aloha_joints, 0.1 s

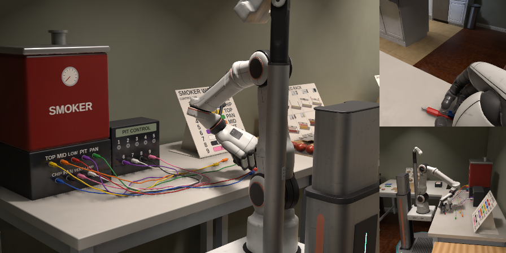R joints 14 -1 120 -70 105 142, 369 -263 22, 14 -46 -88, -97 -23 -3, 6, tips 25 47 155, 25 87 157, 9 61 105, -14 57 93, -30 56 85. Torso joints 349. Base. Camera -844 1197 522, 71 -68 -18, -69 -72 0
[0.236, -0.013, 2.101, -1.228, 1.834, 2.470, 0.04, 0.025, 0.047, 0.155, 0.025, 0.087, 0.157, 0.009, 0.061, 0.105, -0.014, 0.057, 0.093, -0.030, 0.056, 0.085, 0.349, 0.000, 0.000, 0.000]

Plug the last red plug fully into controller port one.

[0.227, 0.010, 2.104, -1.273, 1.834, 2.505, 0.04, 0.025, 0.047, 0.155, 0.025, 0.086, 0.156, 0.009, 0.062, 0.104, -0.014, 0.057, 0.093, -0.030, 0.056, 0.084, 0.350, 0.000, 0.000, 0.000]
